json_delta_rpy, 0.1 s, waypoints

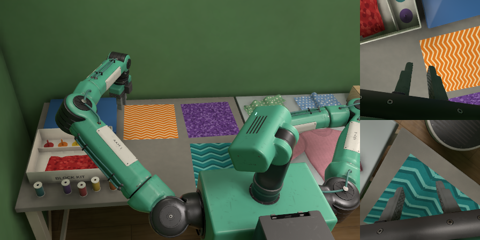R 400 -118 87, 0 0 -100, -69 72 0, 53. L 695 370 208, 1 0 -100, 90 -45 1, 25. Base. Camera -476 341 1136, 74 -14 -66, -14 -99 5

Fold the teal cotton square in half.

{"right": {"position": {"x": -11.5, "y": -16.3, "z": -5.8}, "rotation": {"roll": 0.1, "pitch": -0.1, "yaw": 2.8}}, "left": {"position": {"x": 0.0, "y": -0.3, "z": 0.5}, "rotation": {"roll": 0.1, "pitch": -0.2, "yaw": -0.1}}}
